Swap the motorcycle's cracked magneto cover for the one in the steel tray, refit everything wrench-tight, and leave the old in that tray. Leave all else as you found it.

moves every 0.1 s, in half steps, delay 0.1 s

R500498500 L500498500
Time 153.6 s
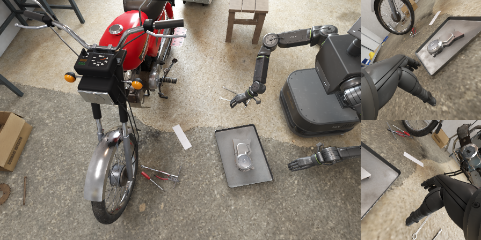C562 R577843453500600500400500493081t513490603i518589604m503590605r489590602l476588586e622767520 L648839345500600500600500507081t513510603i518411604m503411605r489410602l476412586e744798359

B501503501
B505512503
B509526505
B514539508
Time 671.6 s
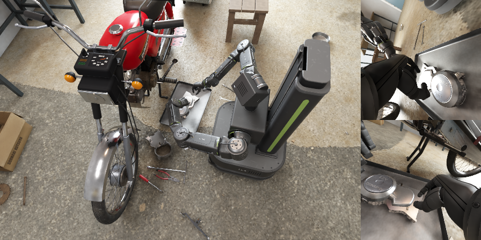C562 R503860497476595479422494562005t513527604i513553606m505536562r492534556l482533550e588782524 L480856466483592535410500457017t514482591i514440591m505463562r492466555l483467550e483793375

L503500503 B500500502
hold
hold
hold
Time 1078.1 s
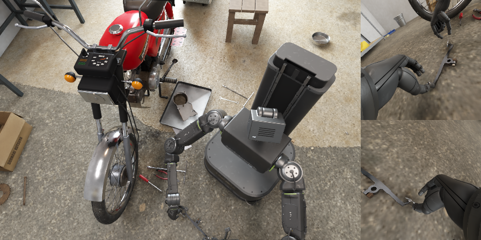C562 R471875284537592515440535428014t513521605i513557605m505536563r492533556l482533550e470810368 L514873249487596524598509516030t513482604i520439605m506439605r492466555l482467550e601787242

hold
hold
R500500500500500500500
L500498500
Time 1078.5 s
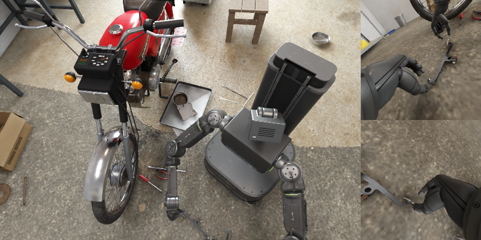C562 R470877284538591519438540433014t513521605i513557605m505536563r492533556l482533550e471810365 L515874248487596526598509516030t513482604i520439605m506439605r492466555l482467550e604792243

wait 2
R505508504t500504500i500498500 L497508503t500498500i500502500m500502500
R509516505500500497500t500504499m500500499 L495518506498500499500t500495500
R515528508501500496500t501510498i501491498m500500498r500500498l501500498 L492532509500500497500t500498500
R515532508501498496500t500501500i500499500m500501500r500500499l501500500 L491538511501498496500t500495499i500503499m500503499
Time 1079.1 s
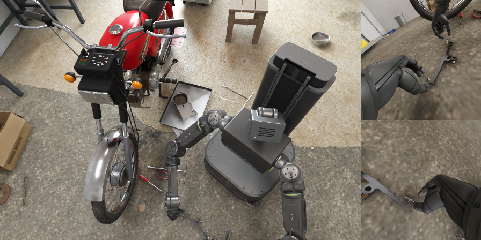C562 R471879284539590519438541433010t513524604i513556605m505536562r492533556l482533550e471811365 L515876248487596526598509516026t513479604i520441605m506441605r492466555l482467550e604793244

R515532508t500506499i500494499m500500499l500500499 L491538511500498497500t500501500i500501500m500501500
R510526506t499496501i499502501m500500501r500500501l500500501 L493530508
R509518505t500504499i500495499m500499500r500501500l500500499 L496522505m500499501
R506510502t500497501i500502501m500500501r500500501l500500501 L497514503
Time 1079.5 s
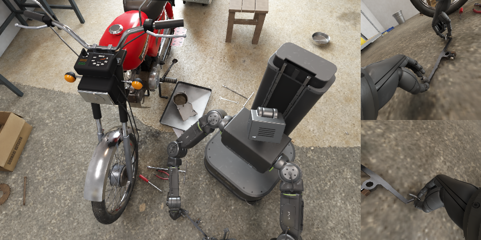C562 R473884285540589520439542433005t513527604i513552605m505536562r492533555l482533550e473813365 L514882250489596526598507516024t513479604i520442605m506442605r492466555l482467550e600797246

hold
R503502500 L499502502500500500500
Ri499501500
hold
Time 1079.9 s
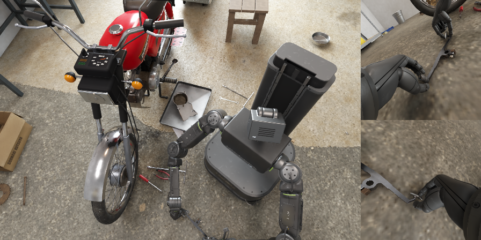C562 R473886285540590520439542433007t513525605i513553606m505536562r492533556l482533551e474814365 L513884250489596526598507516025t513480604i520442605m506441605r492466555l482467550e600798246

hold
Rt500503500i500497500 Lt500498500i500502500m500503500
Rt500506500i501495500 Lt500495500i500505500m500505500
Ri501495500 Lm500506500
Rt500505500i501495500 Lt500496500i500505500m500506500
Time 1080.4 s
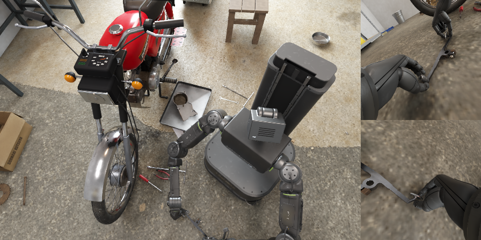C562 R473886285540590520439542433002t513529605i513550606m505537562r492533556l482533551e474814365 L513884250489596526598507516019t513477604i520445605m506445606r492466555l482467550e600799247

Rt500505500i500495500 Lt500496500i500505500m500506500
Rt500500499i500495500 Li500505500m500506500
Rt500503499i500497499 Lt500498500i500505500m500506500
Rt501509497i501492497m500500499r500500498l500500499 Lt500501500i500505500m500506500
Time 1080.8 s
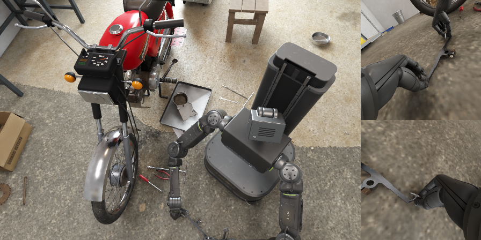C562 R473886285540590520439542433000t512531605i514546606m505537562r492533556l482533551e474814365 L513884250489596526598507516010t513473605i520450606m506452606r492466555l482467550e600799247

Rt502515495i502488494m500500497l501500498 Lt500496499i500502499m500502499
Rt501512496i501494497r500500497 Lt501487496i499505498m499504497r500500498l500500498
Rm500500497l501500498 Lt502478492i498507496m499506495l501500498
Rt501510497i501493497m500500497r500500497l501500498 Lt502478491i498509496m499508495r500500497
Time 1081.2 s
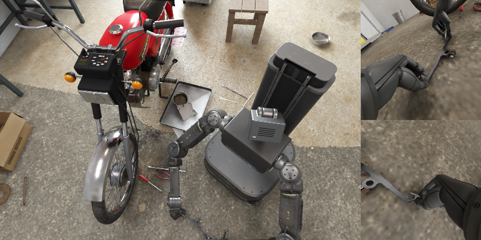C562 R473886285540590520439542433000t512532604i514545605m505537560r492533553l483533549e474814365 L513884250489596526598507516007t512473604i520452605m505454605r492466554l482467549e600799247

Rt502508497i502491496 Lt503479492i498510496m499509496l501499498
R500498500m500500497r500500498l500500498 Lt502487496i499509497m500504498r500500498l501500498
Rr500500498l500500498 Li498509497m500503499r500500498
Rt502509497i502490496m500500497r500500498l500500498 Lt502485494i498511496r500500498l500500498
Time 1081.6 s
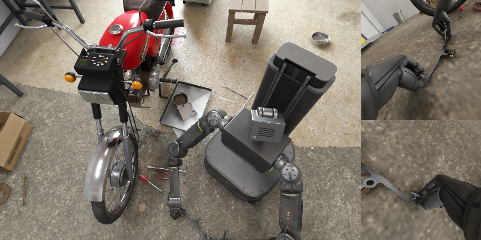C562 R473886286540590520439542433000t512533604i514545605m505537557r492533551l483533547e474814365 L513884250489596526598507516004t512471604i520451605m504458604r492466552l483467547e600799247

Rt502512496i502488495r500500498l500500498 Lt502482493m500502499r500500498l500500498
Rt502514495i502486494m500500498 Lt502481492i497512495m500503498r500500498
Rt502515494i501484493m500501498r499501499l500501499 Lr500500498l500500498
Rt503517493i501482491l500501499 Li497513495m500503499r500499498
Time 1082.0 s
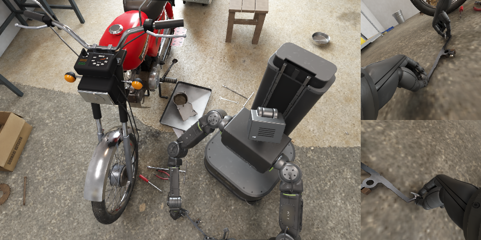C562 R473886286540590520439542433000t513533604i517545605m505537554r492533549l482533544e474814365 L513884250489596526598507516003t512470604i520451605m505457603r492466550l482467545e600799247

Rt503519492i500480490r500501499 Ll500499499
Rr500501499l500501499
Rt504513495i502487494 Lt502488496i498511496m501500500r499499499l500499499
Rt504508497i501493497r500501499
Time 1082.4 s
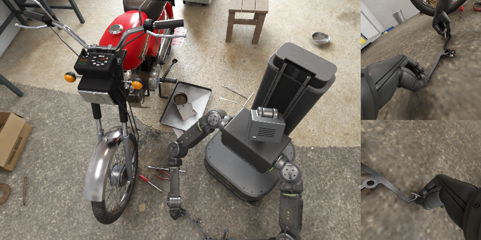C562 R473886286540590520439542433000t511533604i514544605m505538553r492534548l482534543e474814365 L513884250489596526598507516003t513470604i520451606m505457604r492465548l482466544e600799247

Ri501492497 Ll500499499
Rt504510497i500489496r500501499l500501500 L499496502t501485494r500499499
Rt504509497i501492497 Lt501486495
hold
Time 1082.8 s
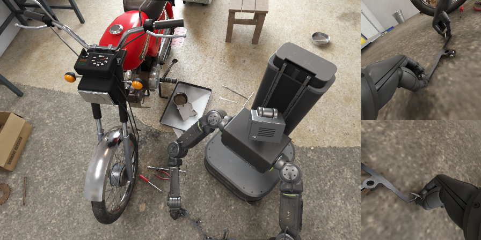C562 R473886286540590520439542433000t512533604i514545605m505538553r492535547l482535543e474814365 L513884250489596526598507516004t513471604i521451606m505457604r491465547l482465543e600799247

Rt504511496i501490496 Lt501484494i497512495m500501500
Rt505513495i502488495 Lt501482493i496513495
Rt505515494i503486494 Lt501481492i496514494m500502499
Rt505516494i503485494 Lt502480492i497515494m500503499
R501494498t505518492i501481490 L500492500
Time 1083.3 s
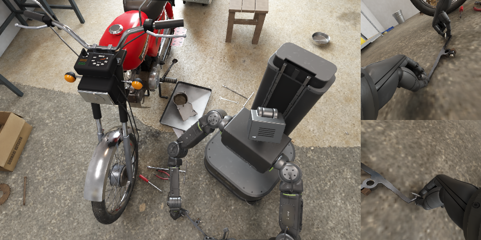C562 R473886286540590520439542433000t512533604i517545605m505538553r492536547l482535543e474814365 L513884250489596526598507516004t513471604i519451606m505458604r492464547l482465542e600798246

R501486498t504520491i499480489 L500484503
R500474500t506517493i502484492 L502474501
R499464502t506511497i501492497 L502464501
R500458500t506509497i501494497 L500458500
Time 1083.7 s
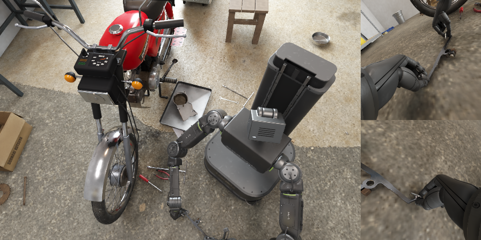C562 R473884286540590520439542433000t511533604i514544605m505538553r492536547l482536543e473813365 L513882250489596526598507516003t513470604i522452605m505457604r492464547l482465542e600797246

R500456500 L499456502
R500458500i501493497 L500458503i495515493e496458486
R500466500t505510497i502491497 L500464503
R500476500t505512496i502489496 L500474503
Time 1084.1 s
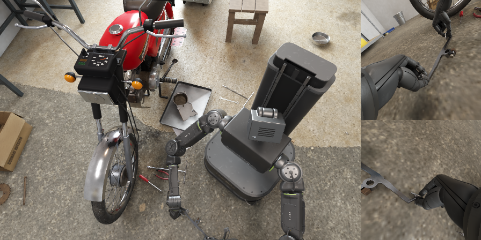C562 R473877286540590520439542433000t512533604i514545605m505538553r492536547l482536543e471811367 L513875250488596526598507516003t513470604i522452605m505458604r492464547l482465542e600790243

Rt505514495i502487495
Rt505516493i502485493
Rt505518492i503483492
Rt506520491i504482491 Li494515493m500501499
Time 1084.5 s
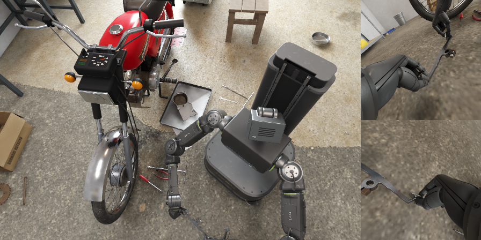C562 R473875286540590520439542433000t513533604i515545605m505538553r492536547l482536543e470810367 L514873250489596526598507516002t513470604i523453605m505458604r492464547l482465542e600787242

Ri502481490
Ri503482491
Rt506517493i503484493 Lt503480492i493516493m500502500
Rt506519491i504482491
hold
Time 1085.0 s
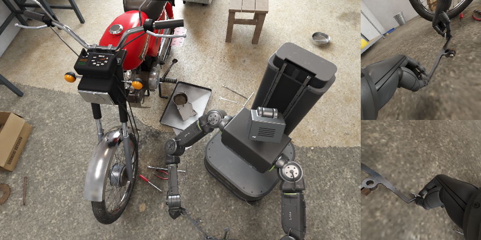C562 R473875286540590520439542433000t512533604i514545605m505538553r492536547l482536543e470810367 L514873250489596526598507516002t513470604i524454605m505457604r492464547l482465542e600787242

R500494500 L499494502
R500482503495500503500 L500480506495500503500e501484496
R499464504488500508500 L501464511489500509500t504479491e527492497
R499444507480500514500t506517493i503485493 L501444517481500515500e563520504
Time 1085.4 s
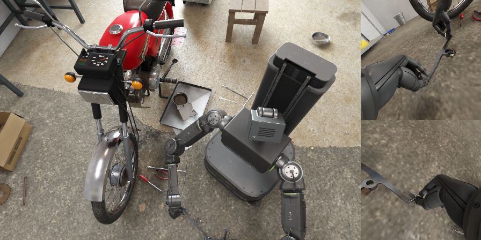C562 R473874286540590519439541432000t513533604i514544605m505538553r492536547l482536543e470810368 L513872250488596526598508517001t513470604i525455605m505457605r492464547l482465542e600786242

R498430509474498520500t505510497i501491497 L501430520476500521500
R498422509472498523500t506513496i502489496 L500420516472498523500
R498420509472498523500t506515494i502487494e476480551 L501416514470498525500
R498422509472498523500t506517493i503484493e479480548 L501418514470496525500
